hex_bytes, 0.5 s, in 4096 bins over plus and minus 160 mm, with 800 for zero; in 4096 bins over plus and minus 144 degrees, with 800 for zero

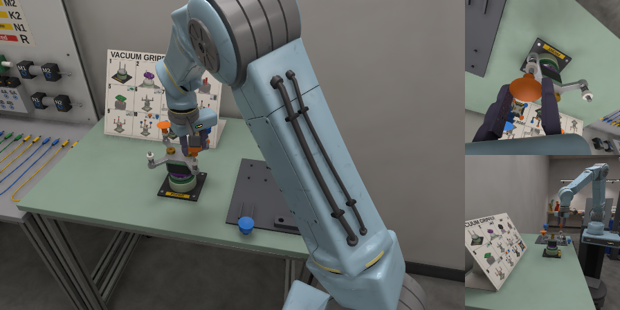R -104 455 593, 0 100 0, -84 0 -54, 38. Base. Camera 651, 1 62 78, 100 -2 0

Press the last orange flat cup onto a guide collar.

7F880783E800800800958800800800
